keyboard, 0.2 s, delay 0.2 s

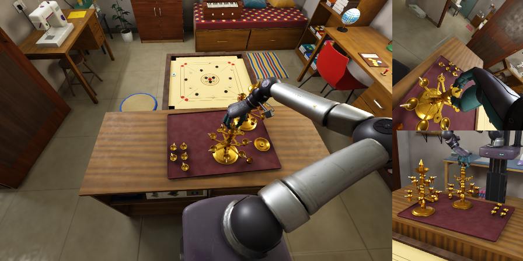R 175 652 492, 1 100 -1, -100 1 -9, 20, tips 15 29 124, 23 64 125, 7 64 125, -10 43 56, -22 42 51. Base. Head -6 54. Camera 1717, 0 81 58, 100 0 0

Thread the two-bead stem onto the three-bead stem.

> a1 f1 s1 e20 x15
